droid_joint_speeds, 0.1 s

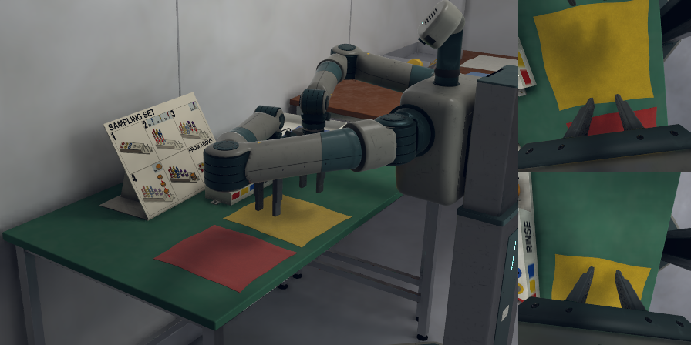R joints 97 4 -96 116 -86 82 23, 407 89 69, 0 0 -100, -100 2 0, 49. L joints 87 64 -86 138 90 -91 -17, 413 295 65, 0 -1 -100, -100 3 0, 49. Torso joints 611. Base. Camera -699 1780 899, 57 -74 -36, -79 -61 1

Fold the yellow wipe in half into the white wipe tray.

[0.00, 0.00, 0.00, 0.00, 0.00, 0.00, 0.00, 0.61, -0.01, 0.00, 0.00, -0.01, -0.01, 0.00, 0.00, 0.61, -0.001, 0.000, 0.000, 0.00]
